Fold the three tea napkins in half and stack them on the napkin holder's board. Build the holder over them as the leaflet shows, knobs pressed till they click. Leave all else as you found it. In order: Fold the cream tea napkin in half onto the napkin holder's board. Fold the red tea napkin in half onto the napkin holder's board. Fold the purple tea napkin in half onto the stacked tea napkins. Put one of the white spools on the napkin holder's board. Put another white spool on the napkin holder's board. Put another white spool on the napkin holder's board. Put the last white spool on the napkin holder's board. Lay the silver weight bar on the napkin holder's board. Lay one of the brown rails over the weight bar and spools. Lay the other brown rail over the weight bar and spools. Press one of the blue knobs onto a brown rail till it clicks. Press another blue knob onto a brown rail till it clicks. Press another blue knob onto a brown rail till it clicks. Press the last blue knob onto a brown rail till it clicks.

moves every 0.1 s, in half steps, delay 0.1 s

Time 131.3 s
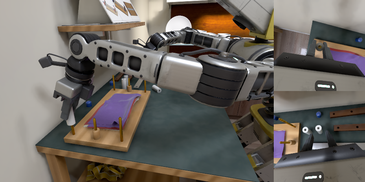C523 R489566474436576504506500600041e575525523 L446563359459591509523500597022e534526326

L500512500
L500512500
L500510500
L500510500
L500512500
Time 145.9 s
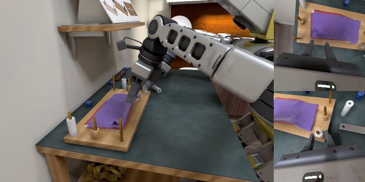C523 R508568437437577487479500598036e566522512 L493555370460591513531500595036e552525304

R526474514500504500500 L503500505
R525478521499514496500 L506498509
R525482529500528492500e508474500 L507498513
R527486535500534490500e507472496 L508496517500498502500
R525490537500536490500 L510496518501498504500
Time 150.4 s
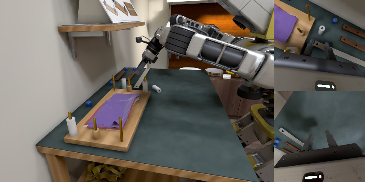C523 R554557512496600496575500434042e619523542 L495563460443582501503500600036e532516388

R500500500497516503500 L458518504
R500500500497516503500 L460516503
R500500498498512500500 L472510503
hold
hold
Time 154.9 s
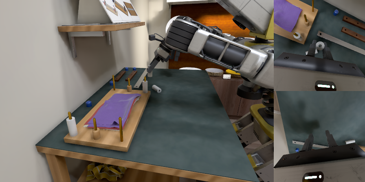C523 R554559508482598496525501403042e624526543 L515558455442582504506499600022e533510382

R497504486497528505500 L545486454500506498500
R494502483499526506500 L532488445
R493502477502526508500 L518490436500504500500
R492502475502528508500 L505492427
R489502472500528508500 L498492420498504500500
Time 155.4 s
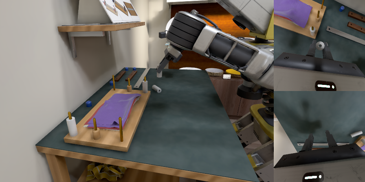C523 R552559503476597501499501400042e622525543 L522555439443582507511499599022e531507367

R489502472500528508500 L495494419
R489500472499528506500 L493494417500504500500
R489500472501528506500e471474492 L493492417
R489502470502528508500e471472490 L493492417500504498500
R486502468500528508500 L489494418
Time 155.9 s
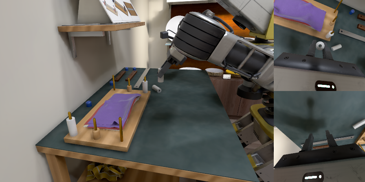C523 R549560495470595509473501404042e615520541 L520553417443582509515499599022e532509342

R486502468500528508500 L485494419498502500500
R483504463501526506500 L482494422498502500500
R480506459503526505500 L478492423500504500500
R475506455503526505500 L470494427e544524418
R474506453503526505500 L466494428500502500500
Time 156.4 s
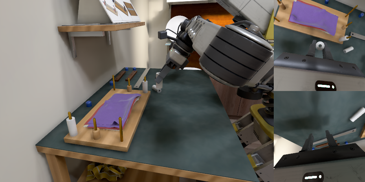C523 R544561485468593519450501413042e601512535 L514552396444582511517499598022e541516319

R474506451503524505500 L466492428498502500500
R474506451503524503500e434464448 L465492428500502500500
R474506451503526503500 L465492430500502500500
R474506451503526505500 L465492428500504500500
R474508451503524505500 L465494428
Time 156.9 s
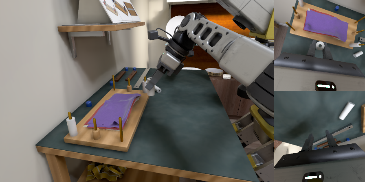C523 R537563472471591529431501427042e583504521 L505550377444582512520500598022e554524303

R474506451503524505500 L465494430500502502500
R474506451503526505500 L465494432498502500500
R474506453503526505500 L466494434498502500500
R474508459503522503500 L466494442500502500500
R473508465503520503500 L466494453
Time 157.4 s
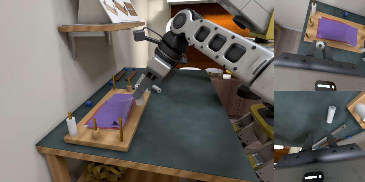C523 R530564459475589539416500445042e569502504 L496548359444582513522500598022e564529296

R475510473503518503500 L465498463
R475512479503514503500 L464502471
R476512485502514501500 L468502477
R478512487502512501500 L472502484
R483514490502510501500 L477506489
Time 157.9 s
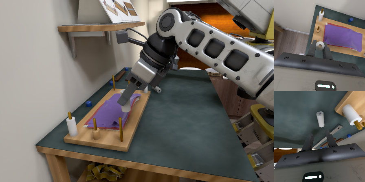C523 R523567453479587545409500458042e563504493 L487548351444582513522500597022e564530296

R488514493e492502481 L484510492
R493516496500502500500 L491512496
R495514497 L495512497
R498510500
L500502500500502500500
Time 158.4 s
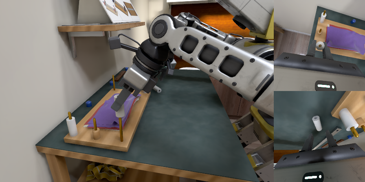C523 R521571452480587546408500461042e561505490 L484551350444582513522500597022e563531296

hold
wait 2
L500502500
L500506500
L498508500
L500510500
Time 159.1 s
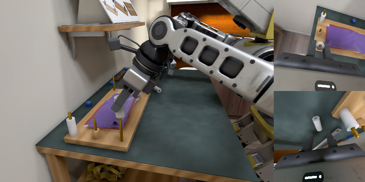C523 R521571452480587546408500460042e561505491 L484552350444582513523500597022e564531296

L500512500
L500512498
L500512500
L500512500
L500512500
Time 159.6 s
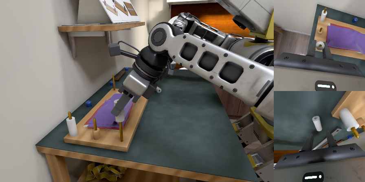C523 R521571452480587546408500460042e561505491 L484555350444582513523500597022e564532295

L500510500
L500510500
L500510500
L500512500
L500512500
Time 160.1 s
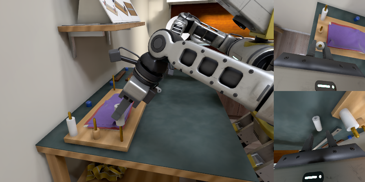C523 R521571452480587546408500460042e561505491 L484558350444582513523500597022e565533295

L500512500
L500510500
L500510500
L502512500
L502512500
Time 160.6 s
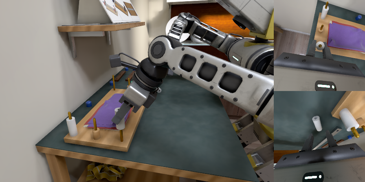C523 R521571452480587546408500460042e561505491 L484561350444582513523500597022e566533294

L500512500
L500512500
L500512500
L500510500
L500510500
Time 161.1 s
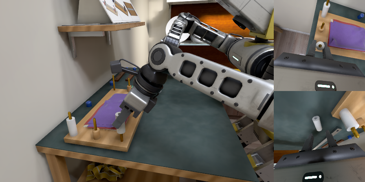C523 R522571452480587546408500460042e561505491 L484565350444582513523500597022e566534294

L500510500
L500512500
L500512500
L500512500
L500510500
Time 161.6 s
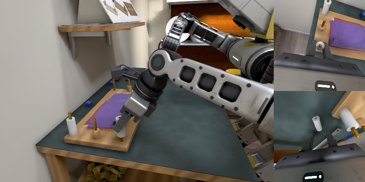C523 R521571452480587546408500460042e561505491 L484568350444582513523500597022e566534294

L500510500
L500512500
L500512500
L500512500
L500512500
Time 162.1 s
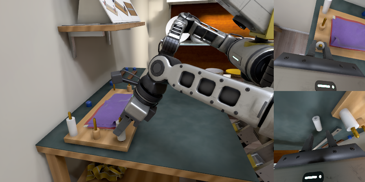C523 R521571452480587546408500460042e561505491 L484571350444582513523500597022e567535294

L500510500
L500506500
hold
hold
R500510498493500497500 L500502500500500500513
